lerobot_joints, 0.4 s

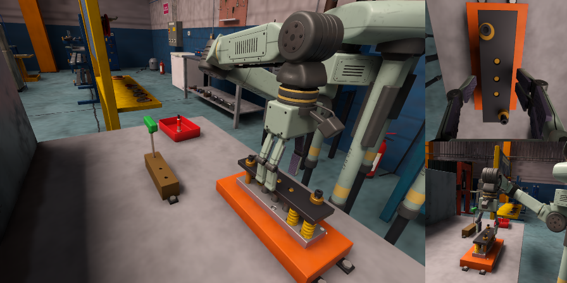R joints -4 111 -71 113 -63 97 -4, 388 377 122, 0 1 -100, 80 59 1, 68. Torso joints 601. Base. Camera 497 738 364, 8 -89 -45, -99 -10 3
{"j1.pos": -4.5, "j2.pos": 111.4, "j3.pos": -70.9, "j4.pos": 112.7, "j5.pos": -63.1, "j6.pos": 97.4, "j7.pos": -3.7, "grip.pos": 57, "t1.pos": 601.3, "forward.pos": 0.0, "left.pos": 0.0, "turn_left.pos": 0.0}

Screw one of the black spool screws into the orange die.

{"j1.pos": -8.3, "j2.pos": 109.0, "j3.pos": -66.6, "j4.pos": 109.3, "j5.pos": -63.7, "j6.pos": 103.6, "j7.pos": -29.0, "grip.pos": 57, "t1.pos": 601.2, "forward.pos": 0.0, "left.pos": -0.1, "turn_left.pos": 0.0}
